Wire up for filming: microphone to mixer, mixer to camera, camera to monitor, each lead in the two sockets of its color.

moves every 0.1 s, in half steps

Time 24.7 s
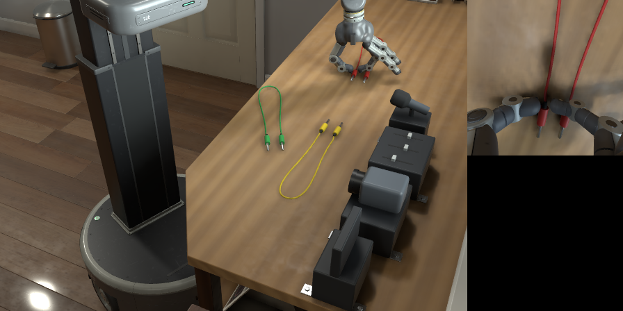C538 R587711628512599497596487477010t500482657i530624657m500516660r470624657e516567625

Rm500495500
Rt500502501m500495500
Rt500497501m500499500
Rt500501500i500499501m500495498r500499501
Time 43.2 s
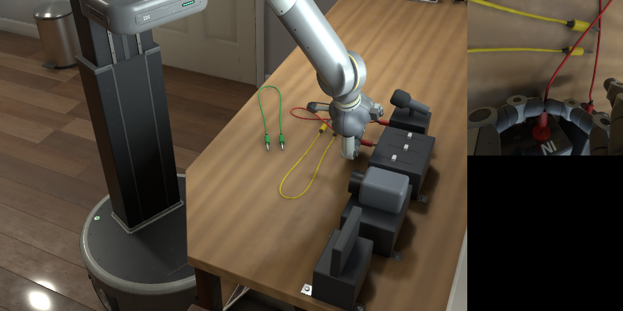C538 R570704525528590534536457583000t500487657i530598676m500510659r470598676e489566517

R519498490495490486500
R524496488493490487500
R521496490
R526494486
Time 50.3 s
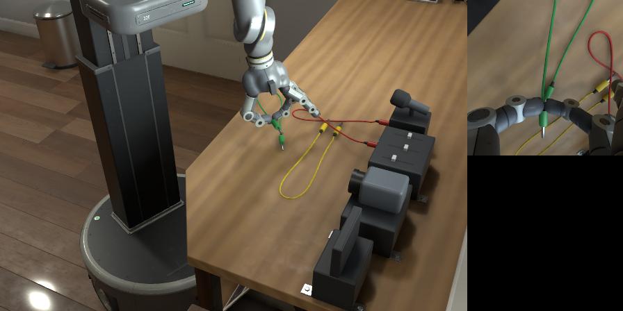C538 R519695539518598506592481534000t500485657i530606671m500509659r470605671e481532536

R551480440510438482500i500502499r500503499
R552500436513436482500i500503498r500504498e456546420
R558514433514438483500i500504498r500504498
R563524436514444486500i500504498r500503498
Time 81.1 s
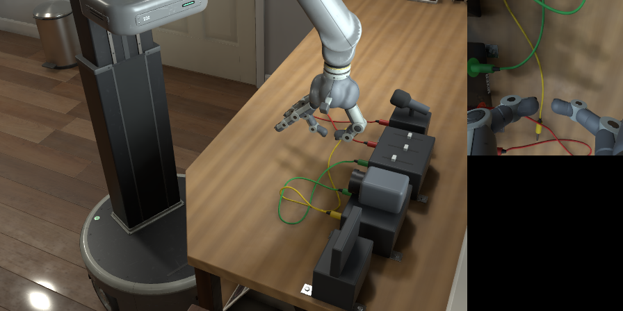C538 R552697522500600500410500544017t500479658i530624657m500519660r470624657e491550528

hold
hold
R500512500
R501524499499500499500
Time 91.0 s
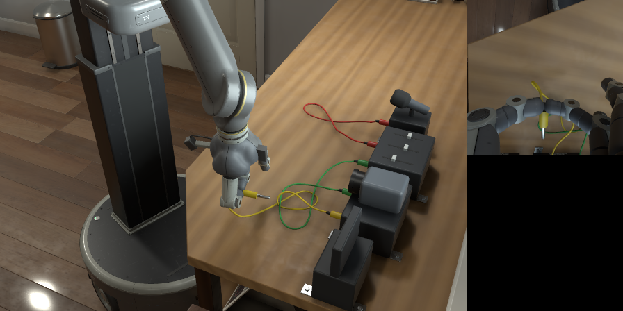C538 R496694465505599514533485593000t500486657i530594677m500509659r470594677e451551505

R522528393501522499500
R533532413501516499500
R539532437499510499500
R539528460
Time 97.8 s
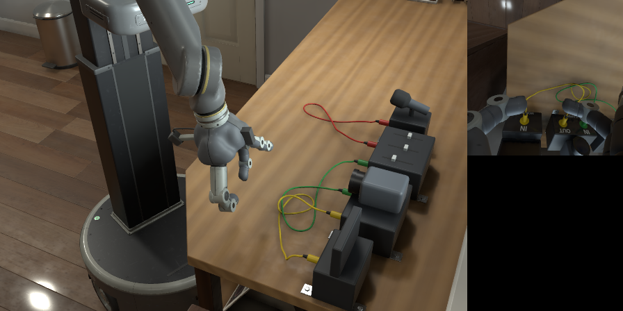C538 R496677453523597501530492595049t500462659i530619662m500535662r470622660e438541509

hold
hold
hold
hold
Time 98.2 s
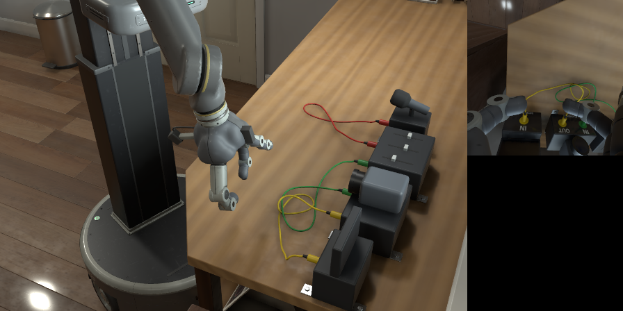C538 R496677453522597501530492595050t500462659i530619662m500535662r470622660e438541510

hold
hold
hold
hold
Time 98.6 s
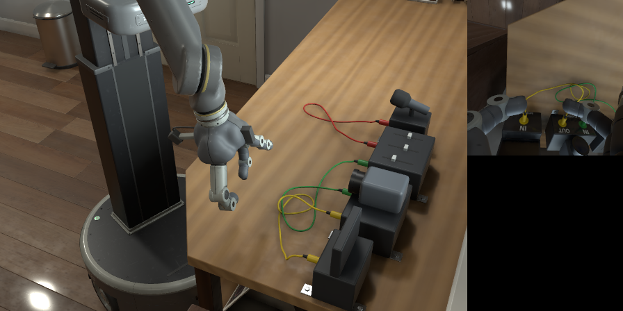C538 R496677453522597501530492595050t500462659i530619662m500535662r470622660e438541510

done
